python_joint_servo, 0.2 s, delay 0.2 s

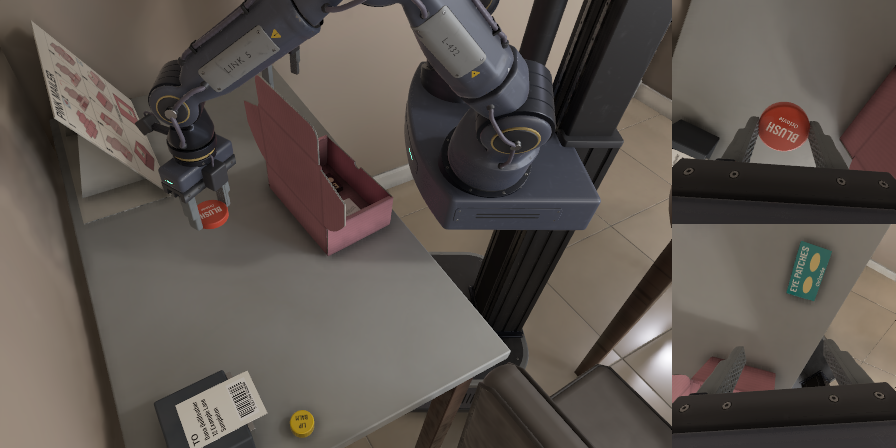R joints -5 37 -7 106 -24 40 51, 455 -207 166, 0 1 -100, -54 -84 0, 88. L joints -5 42 -15 84 -13 54 -32, 538 261 202, 0 0 -100, -56 -83 0, 55. Torso joints 575. Base. Camera 333 836 800, 0 -67 -74, -100 0 1
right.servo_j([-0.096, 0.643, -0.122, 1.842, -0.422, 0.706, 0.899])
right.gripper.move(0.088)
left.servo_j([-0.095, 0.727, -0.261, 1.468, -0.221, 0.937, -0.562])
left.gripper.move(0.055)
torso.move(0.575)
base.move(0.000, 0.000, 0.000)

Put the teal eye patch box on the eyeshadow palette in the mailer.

right.servo_j([0.094, 0.814, -0.178, 1.666, -0.365, 0.624, 0.981])
left.servo_j([-0.094, 0.728, -0.261, 1.469, -0.221, 0.935, -0.562])
left.gripper.move(0.046)
base.move(0.000, 0.000, -0.001)
